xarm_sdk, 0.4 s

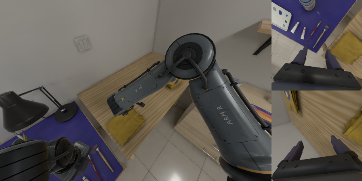R 588 -216 152, 60 -48 -64, -43 48 -76, 94. L 347 130 188, 0 0 -100, 63 -78 0, 60. Base. Head -30 50. Camera 227 -39 670, 56 -32 -77, -50 -87 0
right.set_servo_cartesian([588.3, -215.8, 152.0, -130.0, 4.7, -132.3])
right.set_gripper_position(850)
left.set_servo_cartesian([347.1, 130.5, 187.9, 179.9, 0.0, 38.9])
left.set_gripper_position(544)
base.move(0.0, 0.0, 0.0)
head.move(-30.0, 49.9)

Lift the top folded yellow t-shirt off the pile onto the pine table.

right.set_servo_cartesian([598.6, -275.4, 148.6, -121.2, 3.5, -129.3])
left.set_servo_cartesian([347.1, 130.4, 188.1, 179.9, 0.0, 38.9])
base.move(-0.1, 0.0, 0.0)
